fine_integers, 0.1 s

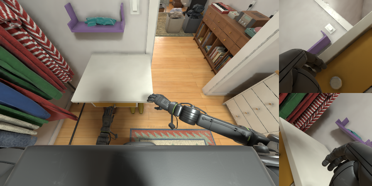R 360 -75 921, 32 38 -86, 56 66 50, 50, tips 12 8 105, 18 70 106, 3 71 105, -10 71 102, -23 73 92. L 377 201 746, 87 -10 -49, -48 5 -87, 72, tips 12 1 104, 18 -81 105, 4 -85 105, -10 -81 102, -23 -81 89. Base. Head 0 57. Camera 121 0 1414, 54 0 -84, 0 -100 0
36031,-7532,92115,9867,26979,7275,5015,1226,777,10476,1797,7046,10551,334,7058,10542,-1048,7110,10236,-2310,7289,9183,37709,20065,74577,-14984,16757,-9857,7217,1218,143,10447,1767,-8148,10514,383,-8519,10503,-1019,-8141,10238,-2336,-8139,8921,0,0,0,11,9998

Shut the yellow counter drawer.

36031,-7531,92129,9864,26977,7260,5040,1230,756,10474,1794,7062,10551,337,7073,10545,-1045,7126,10237,-2260,7243,9171,34261,20825,76058,-14937,17066,-9752,6982,1223,152,10445,1771,-8102,10517,380,-8055,10472,-1032,-8207,10168,-2323,-8146,8941,-10,2,2,13,9992
